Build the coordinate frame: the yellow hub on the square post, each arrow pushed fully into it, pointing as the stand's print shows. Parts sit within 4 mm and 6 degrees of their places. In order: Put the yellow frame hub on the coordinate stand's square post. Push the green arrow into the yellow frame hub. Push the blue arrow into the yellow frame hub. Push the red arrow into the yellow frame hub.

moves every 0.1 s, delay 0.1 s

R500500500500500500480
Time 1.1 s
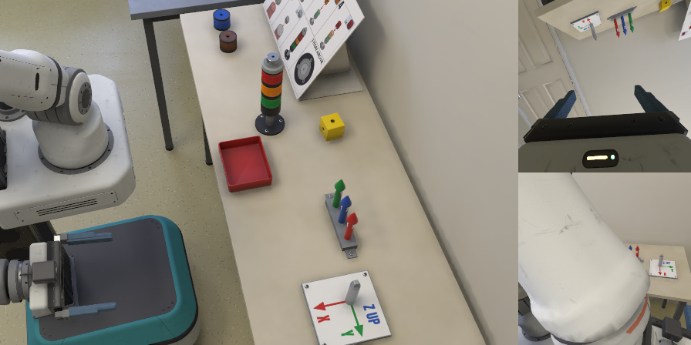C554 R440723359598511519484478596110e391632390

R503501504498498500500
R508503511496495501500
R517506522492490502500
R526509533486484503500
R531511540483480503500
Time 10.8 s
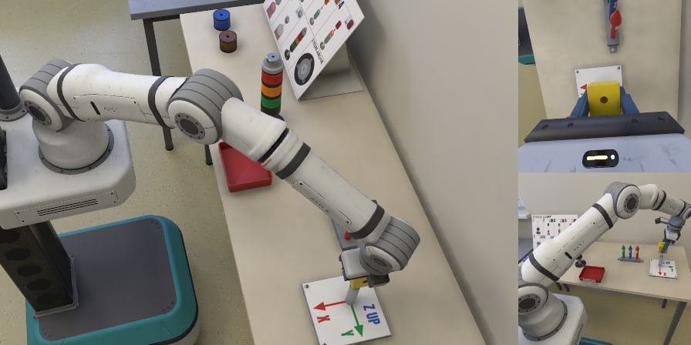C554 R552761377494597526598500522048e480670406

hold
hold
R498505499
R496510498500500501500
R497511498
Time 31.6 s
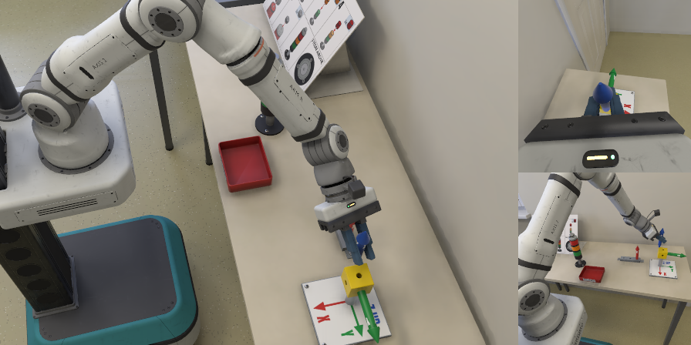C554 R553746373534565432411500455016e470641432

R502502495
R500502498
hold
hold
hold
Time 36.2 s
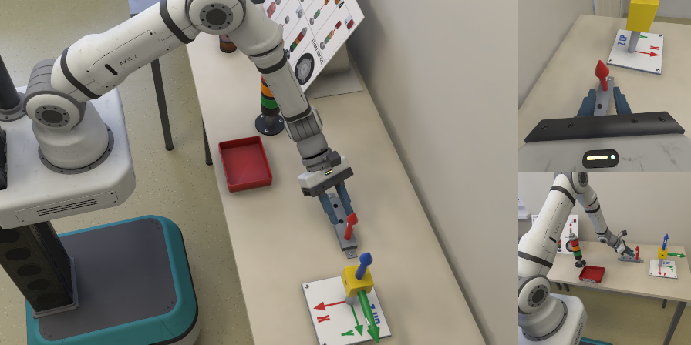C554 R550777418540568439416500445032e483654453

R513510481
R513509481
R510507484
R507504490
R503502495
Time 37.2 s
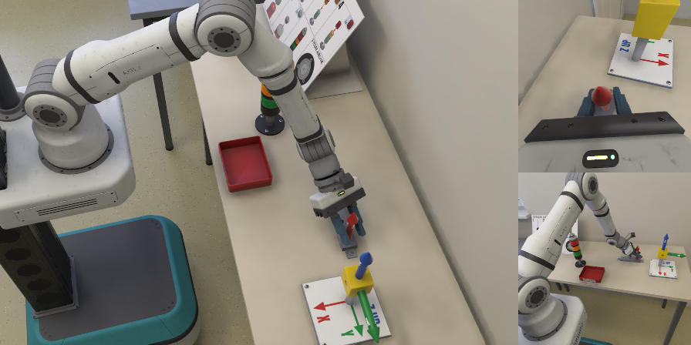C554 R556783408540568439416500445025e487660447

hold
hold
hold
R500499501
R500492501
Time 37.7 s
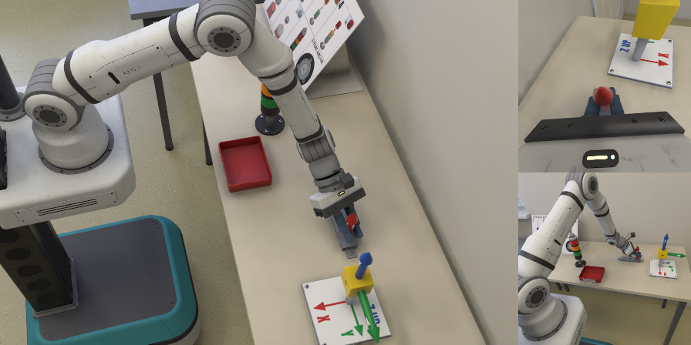C554 R556782408540568439416500445015e487660447

R500485500
R500482500
R499485500
R500491500
hold
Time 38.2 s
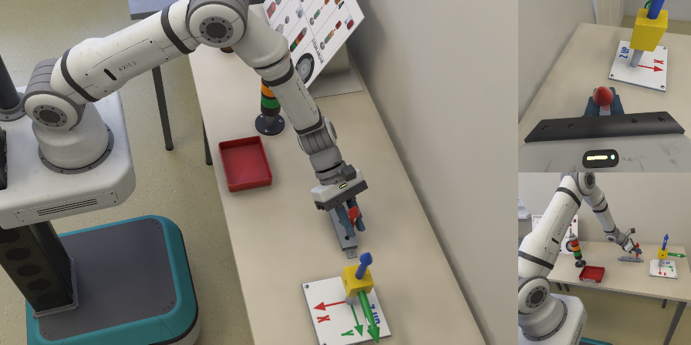C554 R556775408540568439416500445016e484655448

hold
hold
R499494496502502498500
R498487491505505496500
R498476485510509493500
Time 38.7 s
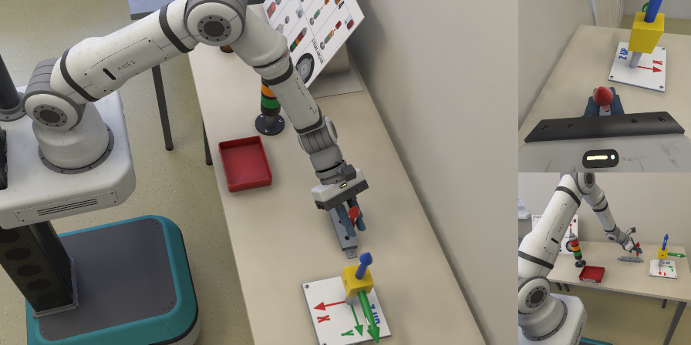C554 R556773406540569440415504448016e482653446

R497469480515513490500
R496467477520513488500
R494469476523511487500
R491474477525509487500
R489478480525507487500
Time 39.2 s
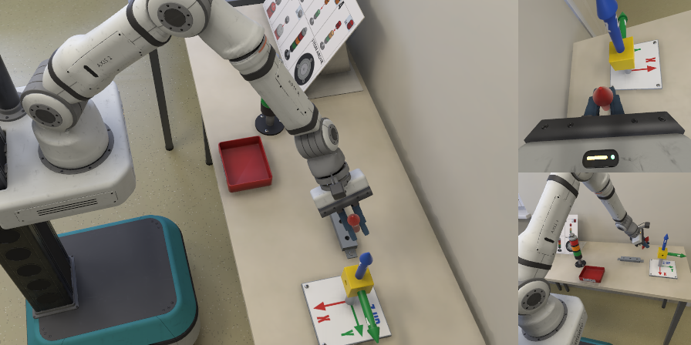C554 R553757395545579459411538476016e468639435

R487485484523506489500
R487490487521505490500
R485494488521505490500
R481497487522506490500
R477502485523509489500
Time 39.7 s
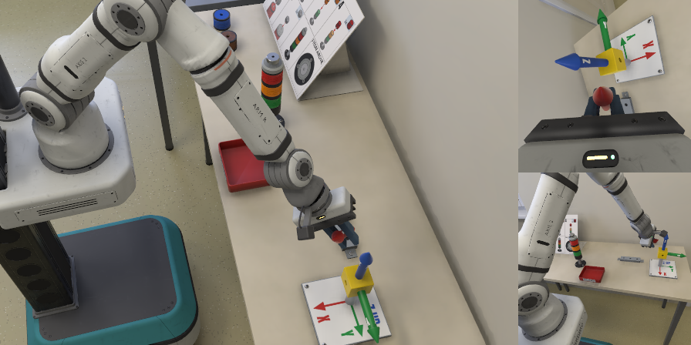C554 R546752388557581484419558503016e458633426

R475507482524513488500
R476513479522517489500
R478518477520521490500
R482522477517523491500
R486524477514524492500
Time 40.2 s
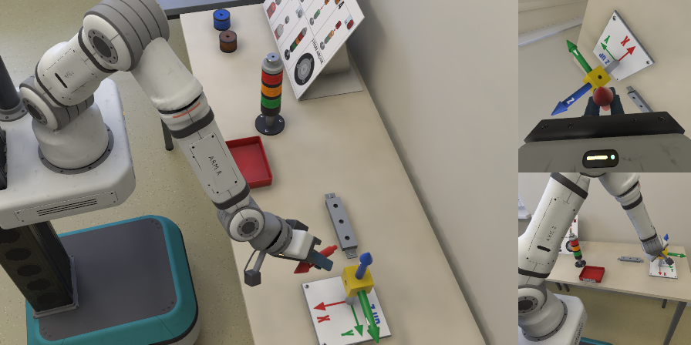C554 R534758377571570495441563551016e453636412

R492523479512523493500
R496521483511521494500
R501518487508518495500
R504514490506514495500
R506508495504509497500
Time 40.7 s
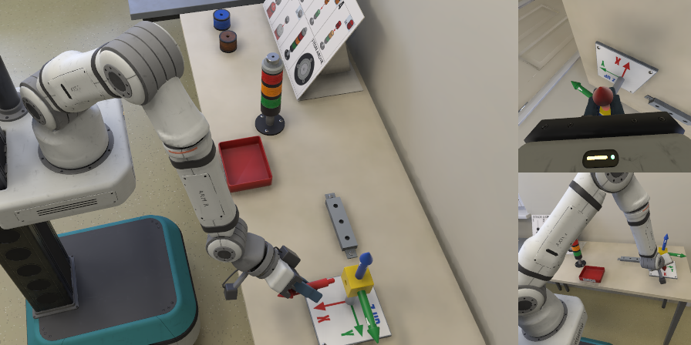C554 R531770368574563479476554581016e460646403

R505503499
R503501501500501500500
hold
R500499500
hold
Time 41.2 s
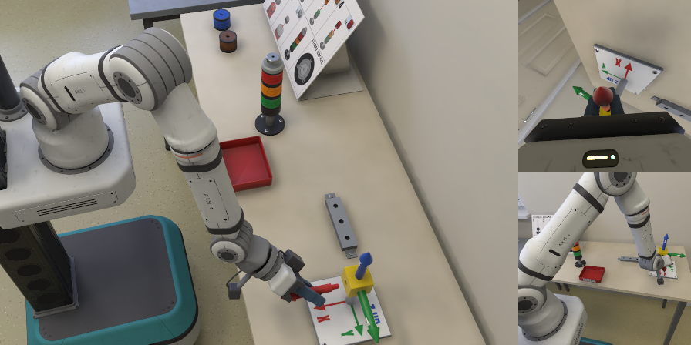C554 R533771367574563478480553582016e461647404

hold
hold
R504501503501500499500
R508501505
R509501505
R508500503
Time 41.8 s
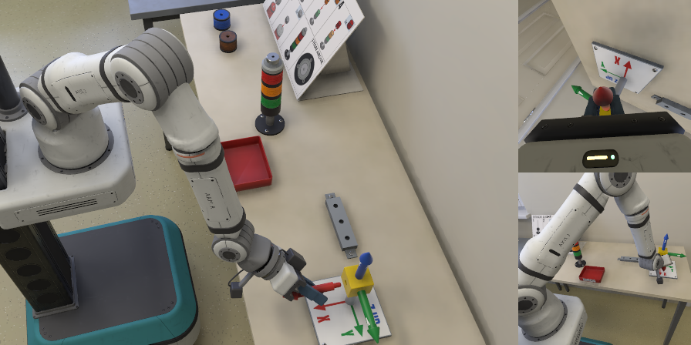C554 R535771369575563478480553583016e463648405

R509500503
R510500503
R510500502
R508500502
R504500501
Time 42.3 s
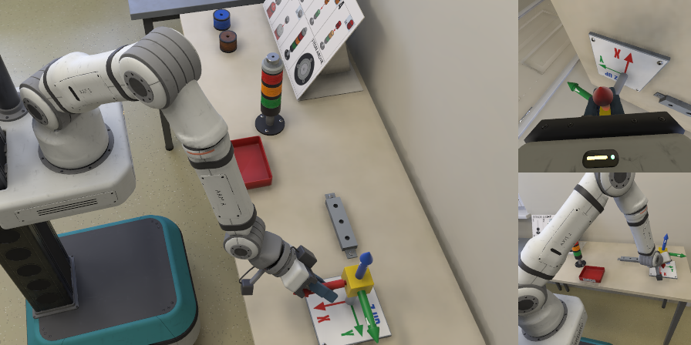C554 R540771370575563478480553583016e465649406

hold
R501499500
hold
R501500500500501500516
hold
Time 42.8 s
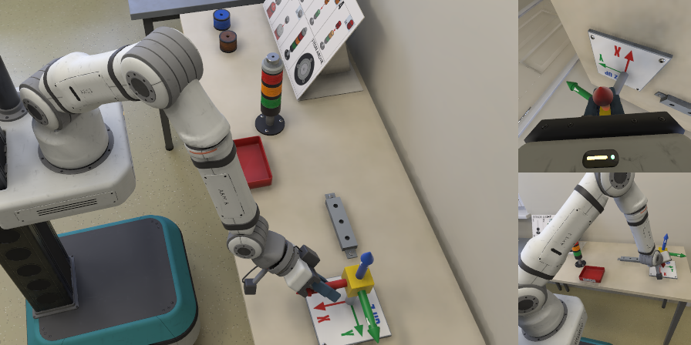C554 R541771370575563478480553583016e465649406

hold
hold
R499498501
R498493504
R497486508
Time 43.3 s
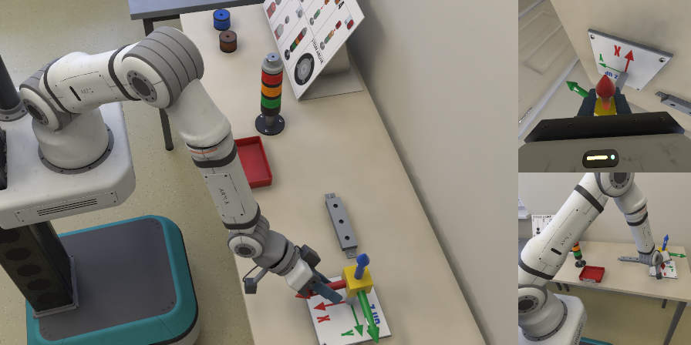C554 R541771370575563477481553583032e465648407

R493478513
R489472516
R480469516
R473468514
R470470512
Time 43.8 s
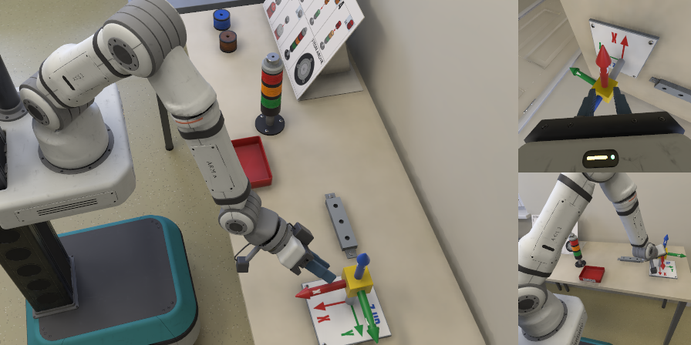C554 R534757378575563477481553583032e454634416

R472474510
R479482507
R487489504
R494496502
hold
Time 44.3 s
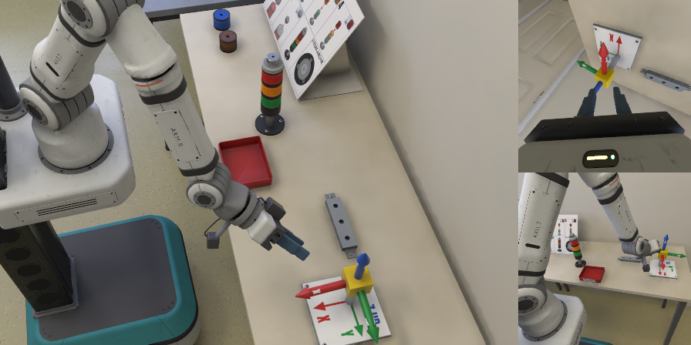C554 R523747382575563477481553583032e444626421

R500500500
hold
hold
hold
hold
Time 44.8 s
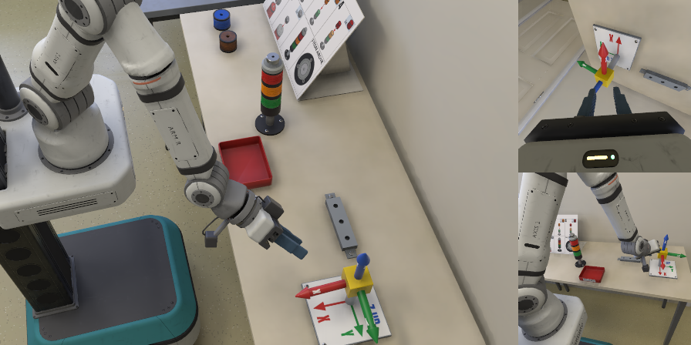C554 R522747382575563477481553583032e444626421

hold
hold
hold
hold
hold
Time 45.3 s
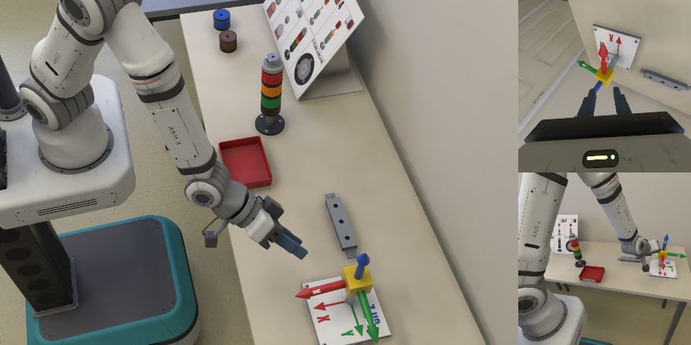C554 R522747382575563477481553583032e444626421

hold
hold
hold
hold
hold
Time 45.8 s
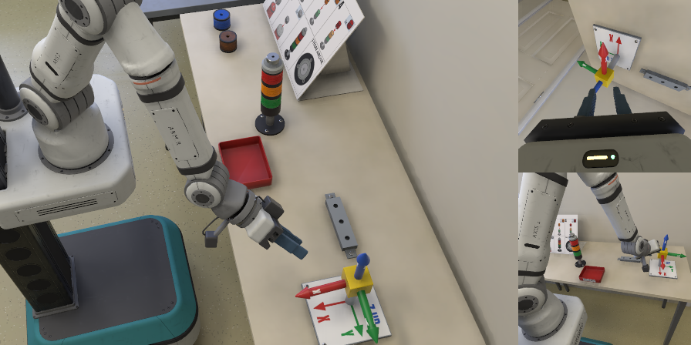C554 R523747382575563477481553583032e444626421

done
